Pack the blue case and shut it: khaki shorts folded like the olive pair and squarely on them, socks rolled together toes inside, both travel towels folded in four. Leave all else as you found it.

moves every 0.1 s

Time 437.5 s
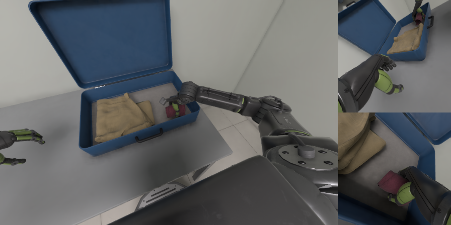C552 R505638359506599486462516591036t515522624i521572625m504573625r487573621l472575609e585587320 L374608293510598518454520414059t515490625i521416626m504416625r488415621l472413609e370552194 E479552

R499498504t500495500i500505500m500505500r500505500l500505500
R500498504t500494500i500505500m500504500r500505500l500505500
R500498503t500494500i500505500m500503500r500505500l500505500
R500498502t500495500i500505500m500504500r500505500l500505500
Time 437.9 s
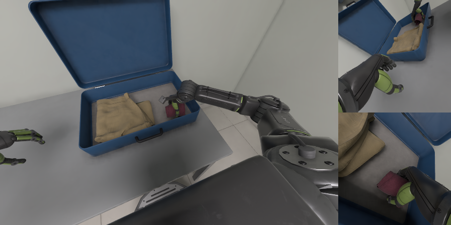C552 R504637361506599486462516591051t515514624i521579625m504580625r487580621l472582609e584587321 L374608293510598518454520414059t515490625i521416626m504416625r488415621l472413609e370552194 E479552

R499498502t500495500i500505500m500505500r500505500l501504500e498497503
R500498503t500495500i500505500m500505500r500505500l501504500
R500498503t500494500i500506500m500505500r500505500l501504500
R500498502t500495500m500504500r500505500l500504500
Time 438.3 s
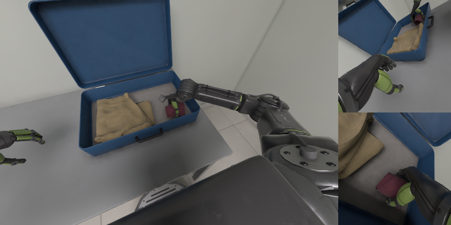C552 R504637362506599486462516591062t515509624i521585625m504585625r487586621l473588609e584586322 L374608293510598518454520414059t515490625i521416626m504416625r488415621l472413609e370552194 E479552

R500498501t500494500i500505500m500505500r500506500l500504499
R500497501t500495500i500505500m500505500r500505500l500504498
R500494500t500495500i500506500m500506500r500505500l500506498
R501492500t500495500i500505500m500505500r500505500l499506498
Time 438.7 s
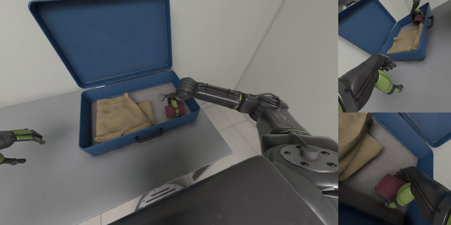C552 R504635363506599486462515591077t515501624i521593626m504593625r487593621l473593608e583586322 L374608293510598518454520414059t515490625i521416626m504416625r488415621l472413609e370552194 E479552

R501490499t500495500i500505500m500505500r500505500l499506497
R501488499t500495500i500505500m500505500r500505500l499505498
R501485500
R501483500501500500500t500497500i500502500m500503500r500503500l500502499
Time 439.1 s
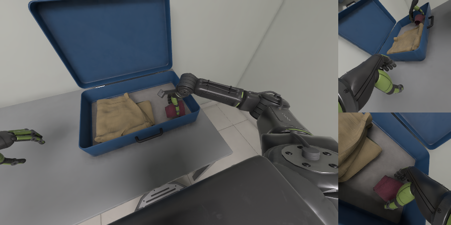C552 R504630363506599486462515591088t515495624i521599626m504598625r487599621l472599605e583584323 L374608293510598518454520414059t515490625i521416626m504416625r488415621l472413609e370552194 E479552

R501481499502500500500
R502480499502500501500i500501500l500501499
R502478499502500501500m500501500
R501475499502500501500t500501500m500499500r500499500l500502499
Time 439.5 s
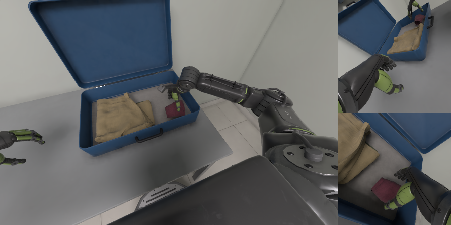C552 R504621363505599489462512592091t515494624i521600625m504600625r487600621l473597606e584582324 L374608293510598518454520414059t515490625i521416626m504416625r488415621l472413609e370552194 E479552

R501474498503500501500t500506501i500497500m500498500
R501474497503500501500t500504500i500496500m500496500r500496500l499500500
R501475495503500501500t500503500i500499500m500499500l499500500
R501475493503499502500t500507501i500497501m500497501r500495500l500498501
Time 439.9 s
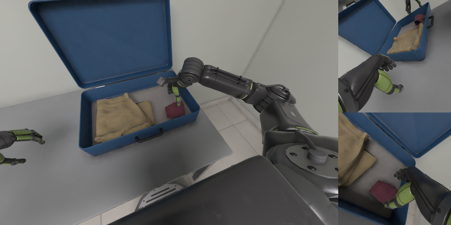C552 R503610362503600494462507592083t515499625i521597626m504597625r487596621l472595607e584578325 L374608293510598518454520414059t515490625i521416626m504416625r488415621l472413609e370552194 E479552

R501476491503499502500t500501500i500499500m500499500
R501476490503499501500t500504500i500497500m500498500r500496500l500498501e504490502
R501477489503499501500t500501499i500498499m500495500r500497500e501488503
R501478489503500501500t500502499i500497499m500495500r500497500l500498501
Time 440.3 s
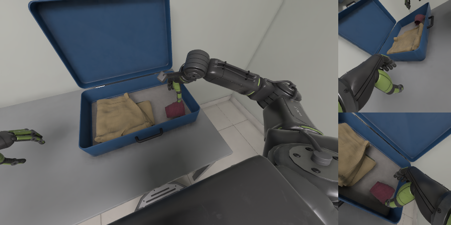C552 R503601358501600498461502592076t515503625i521594626m504594625r487592621l472593608e586574326 L374608293510598518454520414059t515490625i521416626m504416625r488415621l472413609e370552194 E479552

R501482491502500501500i500496500m500496500
R501486493t500503500i500498500m500499500
R501492496t500501500i500498500m500499500
hold
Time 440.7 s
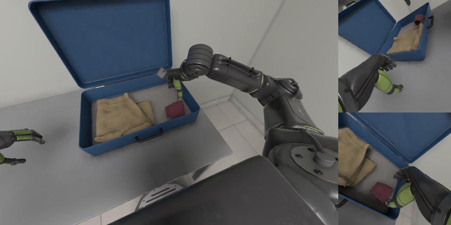C552 R503595356501600500461500592070t515505624i521590625m504590625r487590621l472592608e585572327 L374608293510598518454520414059t515490625i521416626m504416625r488415621l472413609e370552194 E479552

Rt500499500
R501500500501500500500
hold
R501499499
hold
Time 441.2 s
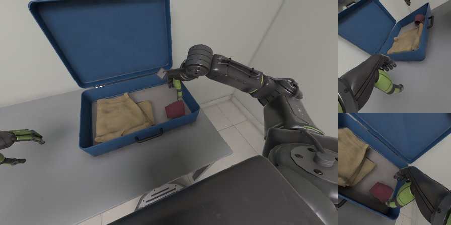C552 R503595356501600500461500592070t515504624i521589625m504590625r487590621l472592608e585572327 L374608293510598518454520414059t515490625i521416626m504416625r488415621l472413609e370552194 E479552

B500503500
B500507500
B500511500
B501515501
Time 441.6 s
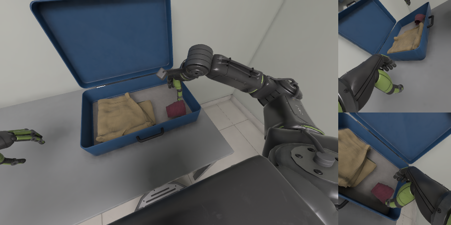C552 R503595356501600500461500592070t515504624i521589625m504590625r487590621l472592608e585572326 L374608293510598518454520414059t515490625i521416626m504416625r488415621l472413609e369552193 E479552

B501520501
B501524501
B501528500
B501532500
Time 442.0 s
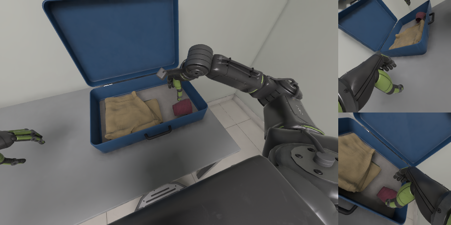C552 R503595356501600500461500592070t515504624i521589625m504590625r487590621l472592608e585572326 L374608293510598518454520414059t515490625i521416626m504416625r488415621l472413609e369552193 E479552

B501536501
B501540501
B501543501
B501547501
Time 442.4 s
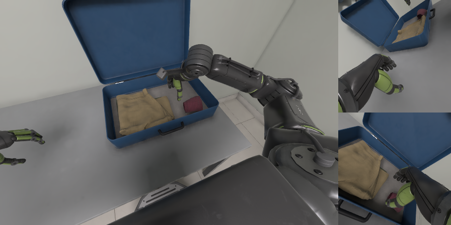C552 R503595356501600500461500592070t515504624i521589625m504590625r487590621l472592608e585572326 L374608293510598518454520414059t515490625i521416626m504416625r488415621l472413609e369552193 E479552

B501550502
B502553501
B502555501
B502559501
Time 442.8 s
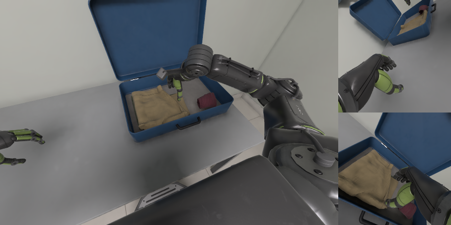C552 R503595356501600500461500592070t515504624i521589625m504590625r487590621l472592608e585572327 L374608293510598518454520414059t515490625i521416626m504416625r488415621l472413609e369552194 E479552

B501561502
B502562502
B502563502
B502566501
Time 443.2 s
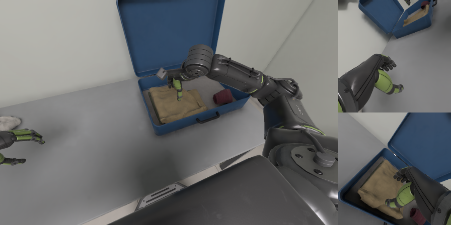C552 R503595356501600501461500592070t515504624i521589625m504590625r487590621l472592608e585572327 L374608294510598518454520414059t515490625i521416626m504416625r488415621l472413609e370552194 E479552

B502568501
B502567502
B502568502
B502569502
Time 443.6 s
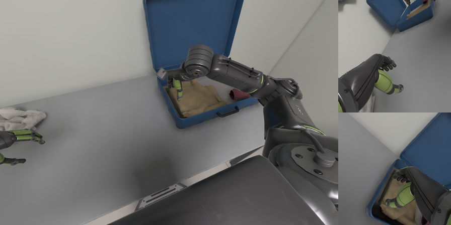C552 R503595356501600500461500592070t515504624i521589625m504590625r487590621l472592608e585572327 L374608293510598518454520414059t515490625i521416626m504416625r488415621l472413609e370552194 E479552

B502568501
B502567501
B502567501
B502566502
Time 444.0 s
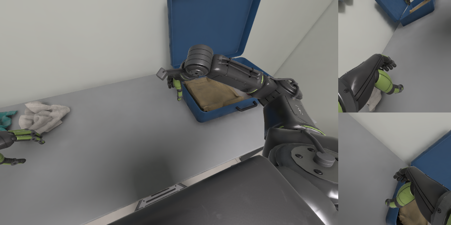C552 R503595356501600500461500592070t515504624i521589625m504590625r487590621l472592608e585572327 L374608293510598518454520414059t515490625i521416626m504416625r488415621l472413609e370552194 E479552

B502565502
B502565502
B502562501
B501561501
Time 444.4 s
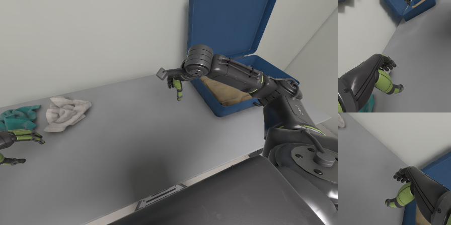C552 R503595356501600500461500592070t515504624i521589625m504590625r487590621l472592608e586572327 L374608293510598518454520414059t515490625i521416626m504416625r488415621l472413609e370552194 E479552

B501558501
B502556502
B502552502
B501549501
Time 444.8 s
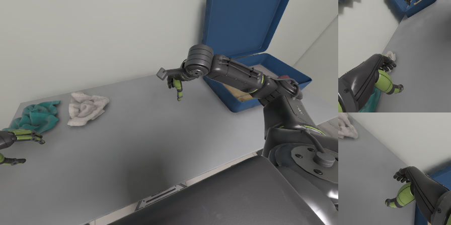C552 R503595356501600501461500592070t515504624i521589625m504590625r487590621l472592608e586572327 L375608294510598518454520414059t515490625i521416626m504416625r488415621l472413609e370552194 E479552

B501547501
B501543501
B501539501
B501536501
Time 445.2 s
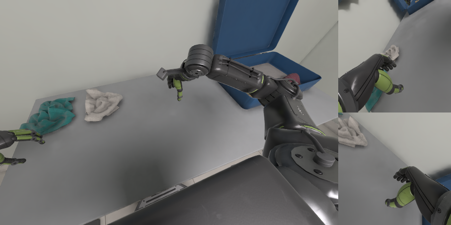C552 R504595356501600501461500592070t515504624i521589625m504590625r487590621l472592608e584572326 L375608294510598518454520414059t515490625i521416626m504416625r488415621l472413609e368552193 E479552

B501532501
B501527501
B501523500
B501519500
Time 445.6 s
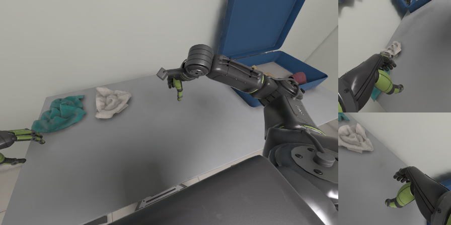C552 R504595356501600500461500592070t515504624i521589625m504590625r487590621l472592608e586572327 L375608294510598518454520414059t515490625i521416626m504416625r488415621l472413609e370552194 E479552

B501515500
B500510501
B500506500
hold
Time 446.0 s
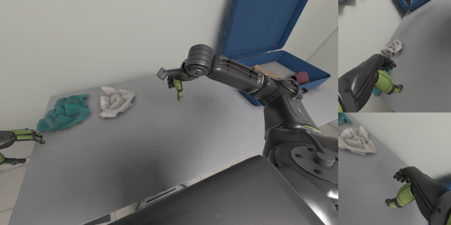C552 R504595356501600500461500592070t515504624i521589625m504590625r487590621l472592608e586572327 L375608294510598518454520414059t515490625i521416626m504416625r488415621l472413609e370552194 E479552

hold
hold
hold
hold
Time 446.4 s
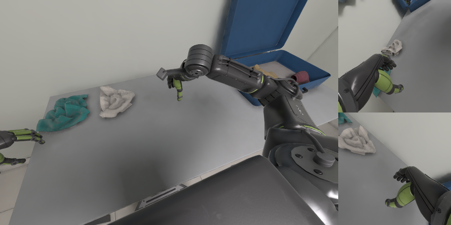C552 R503595356501600500461500592070t515504624i521589625m504590625r487590621l472592608e585572327 L374608293510598518454520414059t515490625i521416626m504416625r488415621l472413609e370552193 E479552

E505498
E526494
E558488
E588482
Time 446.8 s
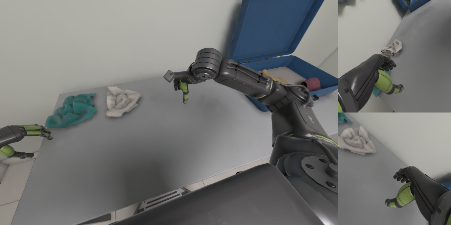C551 R510596355501600500466500594070t515504624i521589625m504590625r487590621l472592608e590572322 L378608300511598517449520416059t515490625i521416626m504416625r488415621l472413609e368553201 E482552

E605479
E603479
E580483
hold
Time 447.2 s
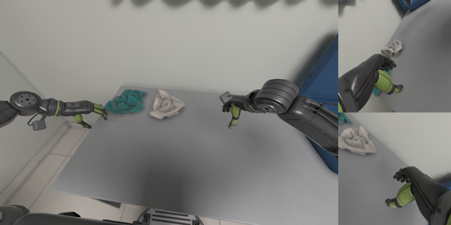C546 R562597336501600500512500599070t515504624i521589625m504590625r487590621l472592608e619574270 L419610346518598510417520448059t515490625i521416626m504416625r488415621l472413609e366554261 E508546

hold
hold
hold
hold
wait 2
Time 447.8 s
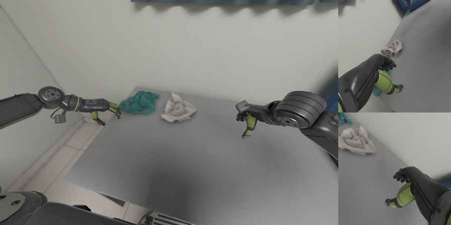C545 R569597330501600500519500598070t515504624i521589625m504590625r487590621l472592608e621574261 L428610351518598509413520454059t515490625i521416626m504416625r488415621l472413609e368554270 E513545

hold
Rt500497501i499504501m500489497r500495500l500499500
Rt500491500i497510500m500473486r500477494l502486503
Rt500490500i495510500m502459465r502456473l504463495
Rt501490499i496508499m502469459r502460455l507449470
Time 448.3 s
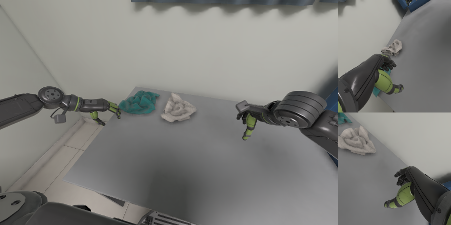C545 R569597330501600500519500598069t515498625i519597626m504568615r487573618l474582611e621574261 L428610351518598509413520454059t515490625i521416626m504416625r488415621l472413609e368554270 E513545

Rt500491498i497506498m502485470r503478455l505466451
Rr501494473l502490460
Rm500498493l499502482
Rt500499500i500503499r500500498l500501496
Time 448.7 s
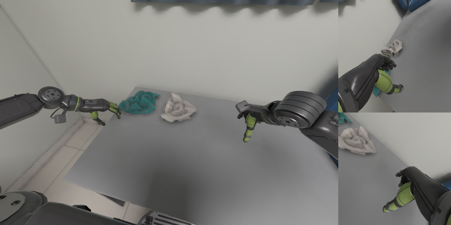C545 R569597330501600500519500598070t515488623i515603625m506544577r490540567l478539561e621574261 L428610351518598509413520454059t515490625i521416626m504416625r488415621l472413609e368554270 E513545

Rm500500497r500500499l501500498
hold
hold
R497500503501497499500t500503501i500498501
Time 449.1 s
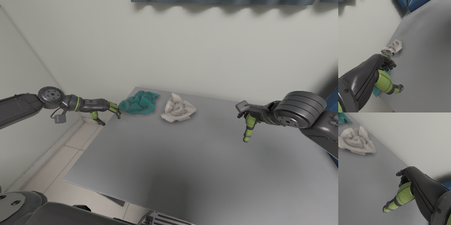C545 R569597330501600500519500598072t515487623i515605624m506544574r490540566l479539560e621574261 L428610351518598509413520454059t515490625i521416626m504416625r488415621l472413609e368554270 E513545

R493502507501493499500t500507502i500493502m500500498r500500499l500500499
R489504512502488498500t500502501i500498501m500499500r500501500l499500500
R485505515503485498500t500509502i500492502m500500499r500501499l500500499
R484506516503484497500t500502501i500497501m500500501r500500501l501500500
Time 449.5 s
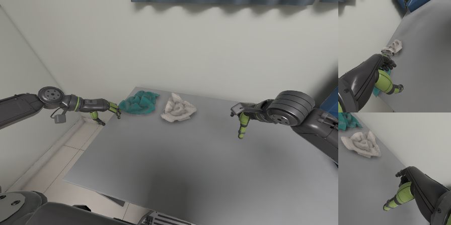C545 R566599335503600502506498600066t515492624i515601625m506543574r490540565l478539559e619576264 L428610351518598509413520454059t515490625i521416626m504416625r488415621l472413609e368554270 E513545

R484506517503483497500t500507502i500492502m500500499r500500499l501500499
R485506516503483497500t500501499i500498499m500500501r500500501l500500501
R485506515503483498500i500501499
R485505515504484498500i500501498
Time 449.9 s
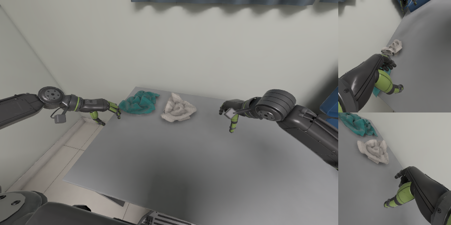C545 R559602342507600507480494598055t515498626i515594626m506543574r490540566l479539559e616578268 L428610351518598509413520454059t515490625i521416626m504416625r488415621l472413609e368554270 E513545

R486506515504484498500t500502499i500498499
R486506514503484497500t500505500i500496500
R487506513503484497500t500506500i500494500
R487506513504483498500t500506500i500494500
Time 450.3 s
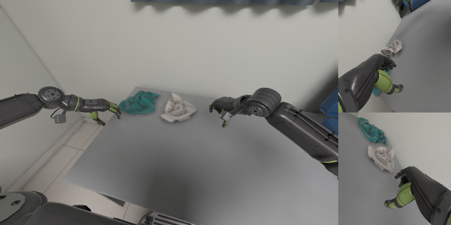C545 R551605350508599514454491588051t516502624i515591625m506543574r490541566l478539560e613579272 L428610351518598509413520454059t515490625i521416626m504416625r488415621l472413609e368554270 E513545

R488507513503483498500t500505500i500495500
R488507512503483497500t500505500i500495500
R488506512504484497500t500505500i500494500
R489506512504484498500t500505500i500495500
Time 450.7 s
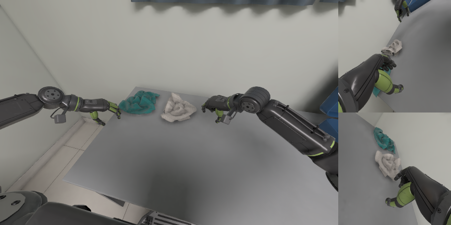C545 R546609356508598520433490574040t516508624i515584625m506543574r490541566l478539560e609580276 L428610351518598509413520454059t515490625i521416626m504416625r488415621l472413609e368554270 E513545

R490507511503484498500t500504500i500495500
R490507510503483497500t500504500i500495500
R490507510503483497500t500504500i500495500e491498510
R489508511504485498500t500504500
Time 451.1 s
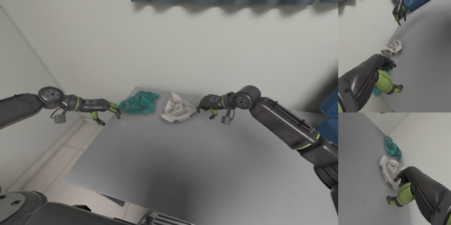C545 R541612361506597525418491557033t515512624i515578625m506543574r490541566l478539560e605580280 L428610351518598509413520454059t515490625i521416626m504416625r488415621l472413609e368554270 E513545

R488510512504486498500t500504500i500498500
R488511512504487498500t500504500
R488511513504487498500t500502500i500497500
R488512512504486498500t500506499i500492499m500500498r500500498l501500498
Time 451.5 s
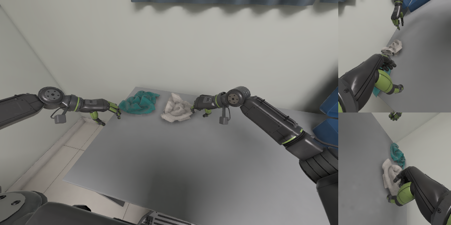C545 R535617368503595532407491536027t515517624i515575625m506543574r490541566l478539560e599582284 L428610351518598509413520454059t515490625i521416626m504416625r488415621l472413609e368554270 E513545

R489512511504486497500t500502500i500498500m501500500r500499500l501500500
R490512511504487497500t500507499i500495499m500500499r500500499l500500499
R490512511504487498500t499500500i500499500m500500501r500500501l500500501
R490512510504487498500t500505499i501494499m500500499r500500499l500500499
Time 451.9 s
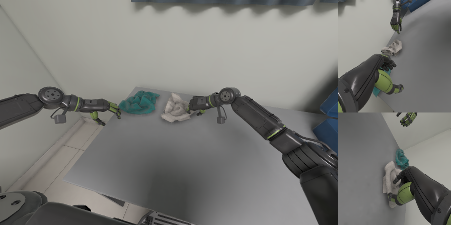C545 R530623373500593537401493516019t515523624i515569625m506543573r490540565l479539559e591584289 L428610350518598509413520454059t515490625i521416626m504416625r488415621l472413609e368554270 E513545

R491512509504487498500t500500501i500500501m500500501r500500501l500500501
R492513509504486498500t500505500i500496500m500500499r500500499l500500499
R493513508504486498500t500500501i499500500m500500501r500500501l500500501
R493513507504487497500i499502500
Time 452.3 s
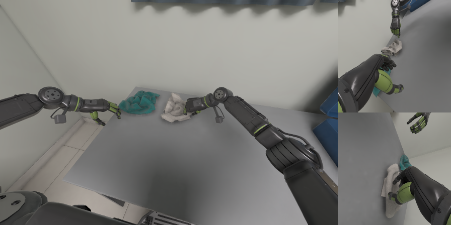C545 R527629377495591541400496497015t515525624i516567625m507543573r490540565l478539559e582585293 L428610350518598509413520454059t515490625i521416626m504416625r488415621l472413609e368554270 E513545

R494513507504487497500
R495510505503489498500
R497506503502493499500
R499503501502496499500
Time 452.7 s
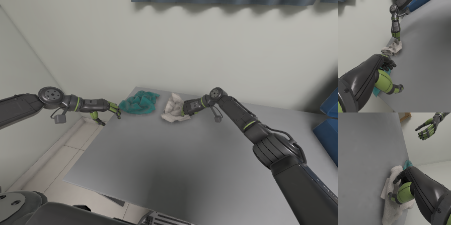C545 R524634380490590544402500479017t515524625i515570625m507543574r490540566l478539560e574585297 L428610350518598509413520454059t515490625i521416626m504416625r488415621l472413609e368554270 E513545

R501500499
R501499498500500500500
hold
hold
R501500499t500502500i500499500
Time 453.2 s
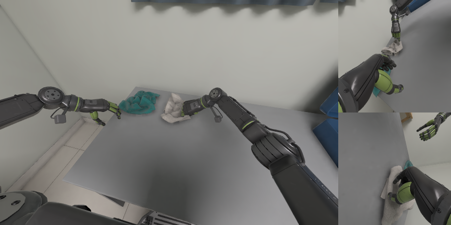C545 R524635380490589544402500478017t515524625i515570625m507543574r490540566l478539560e574585297 L428610350518598509413520454059t515490625i521416626m504416625r488415621l472413609e368554270 E513545

R502502498500499500500i501500500
R503504498500498500500t500506499i501495499m500500499r500500499l501500499
R504505498500497500500t500501500i499500500m499500500r500500499l501500500
R503506498501496500500t500504499i500497500l500500499
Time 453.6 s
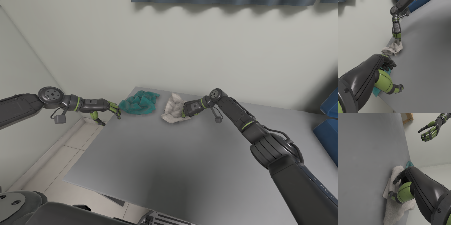C545 R525637380489589544403500475012t515528624i516567625m506543573r490540566l479539559e573585297 L428610350518598509413520454059t515490625i521416626m504416625r488415621l472413609e368554270 E513545

R503507498501496500500t500499500i500500501m500500501r500500501l500500501
R502506498500497499500t500503499i500497499r500501500l500500499
R502506499500498499500t499498500i499500500r500500501l501500500
R500505502
